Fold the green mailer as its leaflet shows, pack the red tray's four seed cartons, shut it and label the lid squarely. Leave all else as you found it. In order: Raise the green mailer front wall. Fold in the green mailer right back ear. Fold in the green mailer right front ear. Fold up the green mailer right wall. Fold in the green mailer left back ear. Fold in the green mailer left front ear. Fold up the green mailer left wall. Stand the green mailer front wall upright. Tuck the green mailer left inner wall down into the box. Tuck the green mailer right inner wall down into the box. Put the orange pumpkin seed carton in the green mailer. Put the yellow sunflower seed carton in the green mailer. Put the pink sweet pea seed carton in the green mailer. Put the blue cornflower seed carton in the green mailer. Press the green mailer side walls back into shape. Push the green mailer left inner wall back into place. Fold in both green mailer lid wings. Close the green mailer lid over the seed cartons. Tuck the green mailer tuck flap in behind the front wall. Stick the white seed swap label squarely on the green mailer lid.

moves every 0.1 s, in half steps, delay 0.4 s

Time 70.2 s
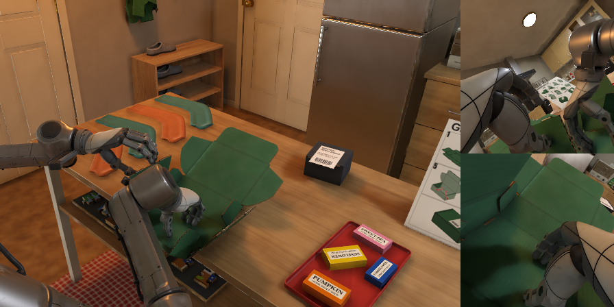C530 R468671452489599510558499581052t513517634i525584635m507585635r489585631e482652345 L448638466575566490435575509050t513482634i525415635m506415635r489414631e309638467

L495500502500498500500
L473486518499484496500
L457476534498472493500t500502500
L448476541499464491500t500502500
L443484542501462492500t500502500
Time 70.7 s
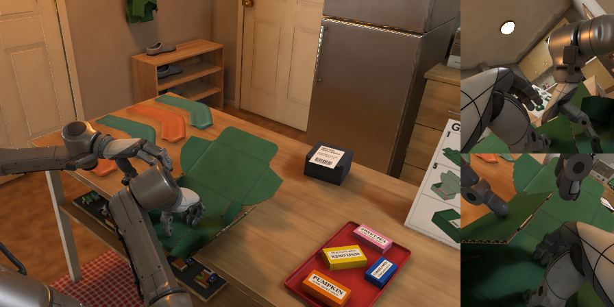C530 R469672452489599510558499582052t513517634i525584635m507585635r489585631e482652345 L455643459568569476435572523049t513481634i525415635m506415635r489414631e323641468

Rm499509504 L442494539500462494500
L440504539500462494500
L436512539500462494500
L431516540500464494500
Rm500509503 L425518540502464494500
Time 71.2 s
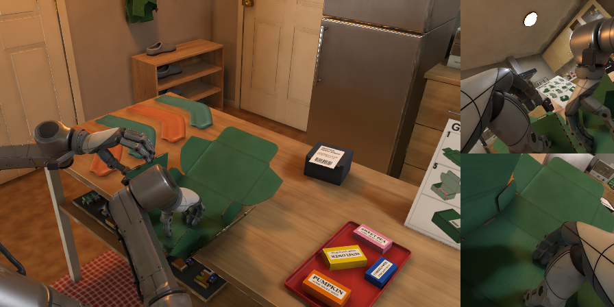C530 R468671452488599510558499582052t513517634i525584635m507585635r489585631e482652345 L443638469576565496435576504052t513483634i525415635m506415635r489414631e307638466

L417522539502466494500e436530427
L435520530502474494500e455532434
L469510515e481520464
Rm500509502 Lt500499500e498504493
Rm500508502 L502500501e499500502
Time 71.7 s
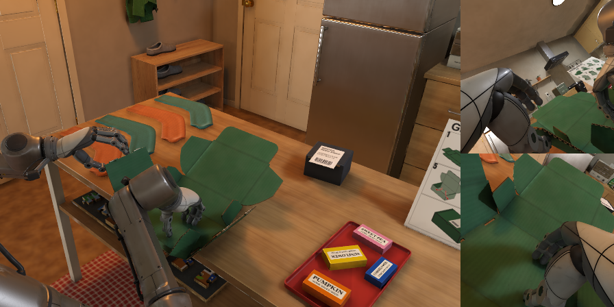C530 R468671452489599510558499582052t513517634i525584635m506585636r489585631e482652345 L426641480577561519440579485052t513484634i525415635m506415635r489414631e288636458

Le500500500
Le500500500
Le502500501
Rm500509503 Le502500501
Le502500501
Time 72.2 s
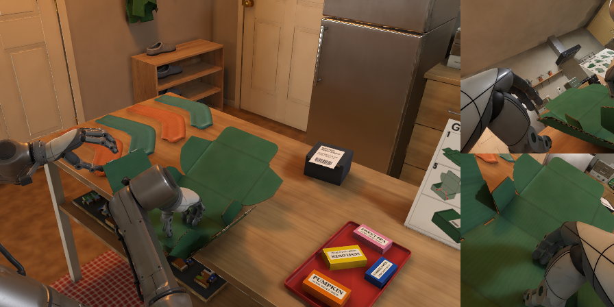C530 R469672452489599510558499582052t513517634i525584635m507585635r489585631e482652345 L418643484576559528444581480051t513483634i525415635m506415635r489414631e282640449

Le505512491
Le508524482
Le510530476
Le510528476
Le510526476
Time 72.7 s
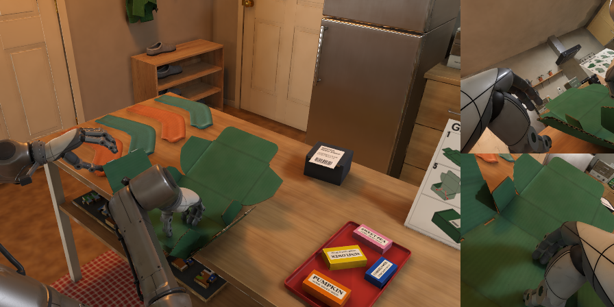C530 R468672452489599510558499582052t513517634i525584635m507585635r489585631e482652345 L417643484576559528444581480051t513483634i525415635m506415635r489414631e282640449

Le510524476
Le510524478
Le512522479
Le512524477
Le513524475
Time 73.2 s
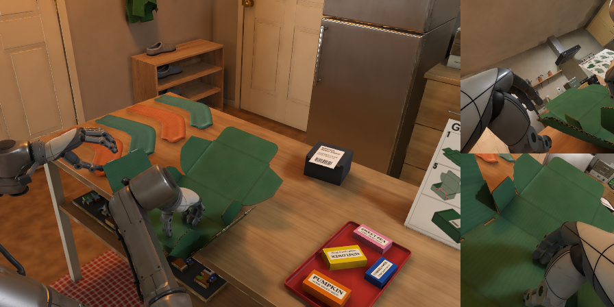C530 R469672452488599510558499581052t513517634i525584635m507585635r489585631e482652345 L417643484576559527444581480051t513483634i525415635m506415635r489414631e284646444

L510496520502502501500t499504500i500496500m500497500r500497500
L524488565502508501500t499506500i500494500m500494500r500494500
L534482598500512500500
Rm499507503 L537478608500514500500
L548484601500516500500
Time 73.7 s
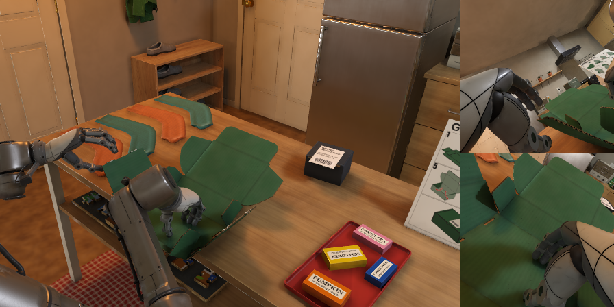C530 R468672452488599510558499581052t513517634i525584635m507585635r489585631e482652345 L418643485576559527445581480051t513483634i525415635m506415635r489414631e286652438

L562498589499518502500
L576512579501518504500
L587522568501516504500
L591528561500516506500
L594530558500516506500
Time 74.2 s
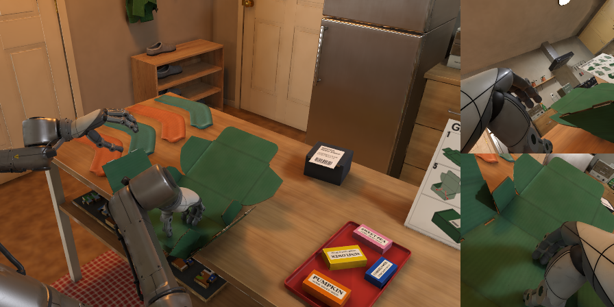C530 R468672452489599510558499581052t513517634i525584635m506585635r489585631e482652345 L427640507579559519443581486063t512489634i525410635m506409635r489409631e295639460

L594530560500516506500
Rm500509503 L594532558500516506500
L581524547500514506500
L559514527501508504500
L540510514501504504500
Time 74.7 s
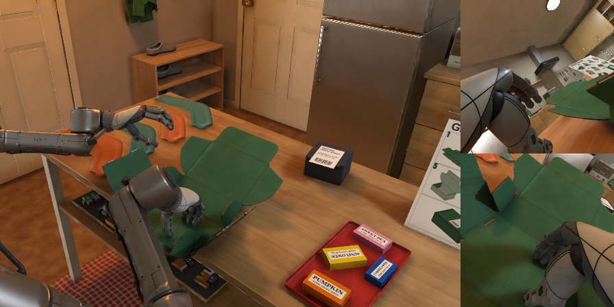C530 R468672452489599510558499582052t513517634i525584635m506585635r489585631e482652345 L451647526579561504439579497063t512489634i525410635m506409635r489409631e321626478

Rm500509504 L533512509501504504500e586486483
L533522507498504506500e612488471
L540510501501502504500e610492462
L551494482504500501500e570500469
Rm500509503 L551490463503500499500e530508481
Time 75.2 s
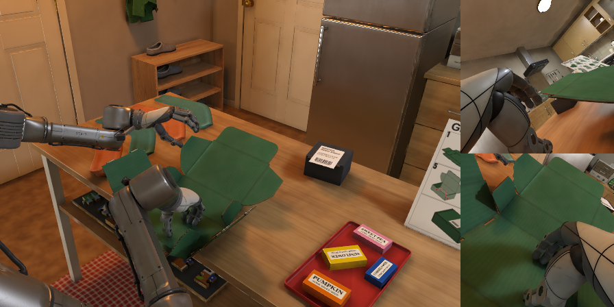C530 R468672452489599510558499582052t513517634i525584635m506585635r489585631e482652345 L468652536577564496436577503063t512489634i525410635m506409635r489409631e355619480

L539488454499502496500e497510497
L518468455499508491500e470502513
Rm499509503 L491440459499516485500e452496524
L468426459497522478500e447492526
L456426457495524477500e445492523
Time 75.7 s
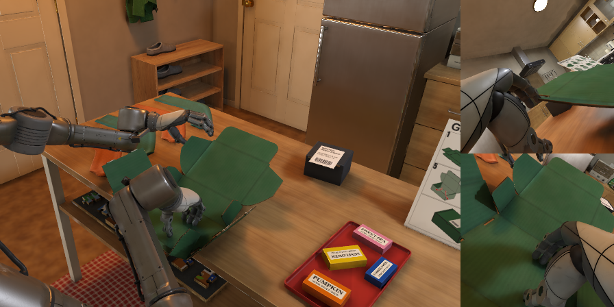C530 R469671452489599510558499582052t513517634i525584635m507585636r489585631e482652345 L480653532576564494436577505063t512489634i525410635m506409635r489409631e374618474

L451430453495526479500
Rm499509502 L448438448493528483500
L447442444494530485500
L445452439493530489500
Rm500509503 L443460434494532492500
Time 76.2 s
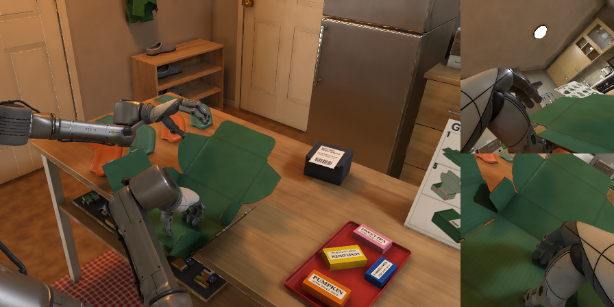C530 R469671452489599510558499582052t513517634i525584635m506585636r489585631e482652345 L475637521583552481450585512063t512489634i525410635m506409635r489409631e360617480

L441468431496532494500
L442478429497532497500
L441488431498528499500
L446496435498522499500
L454502444
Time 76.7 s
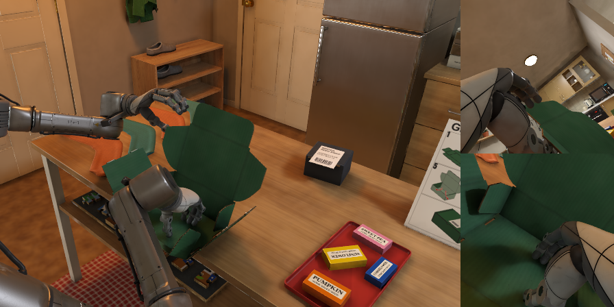C530 R468672452488599510558499582052t513517634i525584635m506585635r489585631e482652345 L461624505580542458463591520063t512489634i525410635m506409635r489409631e345614484

L476504471t500499500
L520502522500498500500
Rm500508503 L558500564499488502500
L573506578499478502500
L571518577501470503500
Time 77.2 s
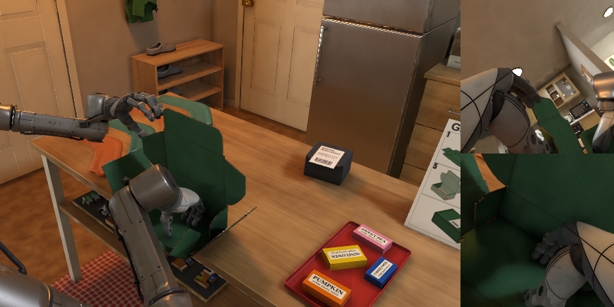C530 R468672452488599510558499582052t513517634i525584635m506585635r489585631e482652345 L447622489572541445467591525064t512489634i525410635m506409635r489409631e331613485

L568530572504464506500
L565540569506464508500
L563552564504466512500
L553558561506468515500
L530558561506472515500
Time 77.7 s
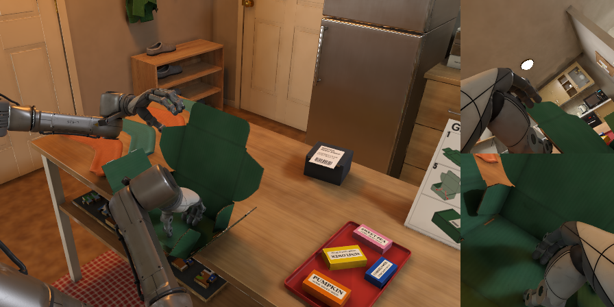C530 R469672452489599510558499582052t513517634i525584635m507585635r489585631e482651345 L462624506580542457463591520063t512489634i525410635m506409635r489409631e345614484

L499548565506478513500
L463532570503486510500e532492494
L449516561502492507500e527490496
L467502533
Rm499508504 L491500507
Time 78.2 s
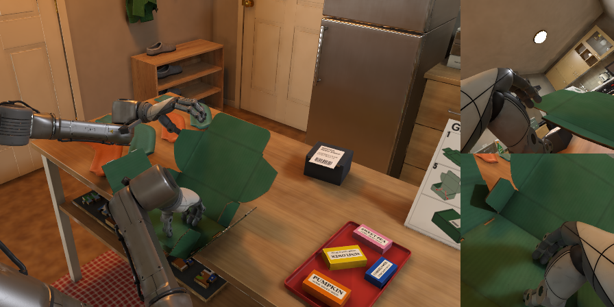C530 R469672452488599510558499582052t513517634i525584635m507585635r489585631e482652345 L474637522583551478450586512063t512489634i525410635m506409635r489409631e361617480

hold
hold
hold
hold
hold
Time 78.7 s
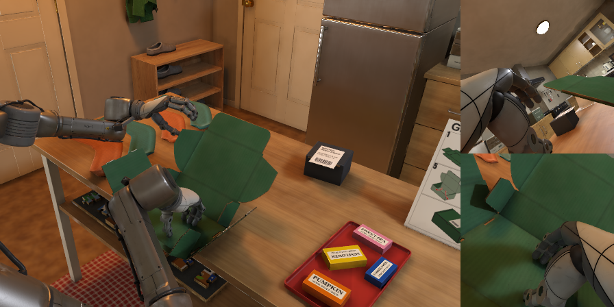C530 R469671452489599510558499581052t513517634i525584635m507585635r489585631e482652345 L466642535582555485446583510063t512489634i525410635m506409635r489409631e366616479

Rm500509503 L496496492
hold
Rm500509502
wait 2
R499478496t500501500i500499500m500505502r500499500 L489498496485498506500t500501500i500499500m500499500
R494442492497502501500t501505500i500495500m500497501r500496500 L476496496473496512500t499505500i500496500m500496500r500496500
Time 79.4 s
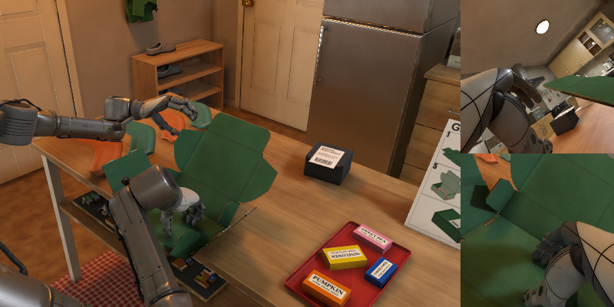C530 R469671452489599510558498582052t513517634i525584635m506585636r489585631e482652345 L466642534582555485445583510063t512489634i525410635m506409635r489409631e364616479

R476416483501506490500t501508500i500492500m500488499r500492500 L467496497468494514500t499508500i500492500m500492500r500492500
R454412469505508479500t502510500i500490500m500486498r500490500e500484532 L465492496466494514500t498510500i500490500m500490500r500490500
R442414461507510473500t502511500i500489500m500488499r500489500e493486538 L466494495466494514500t498511500i499489500m500489500r500489500
R439424456510510472500t501509500i500495500m500494499r500495500e488490542 L468496495466496514500t498511500i499489500m500489500r500489500
R438460453511508474500t500502500i500495500m500495500r500495500e481504523 L471500498466496514500t499509500i500491500m500491500r500491500
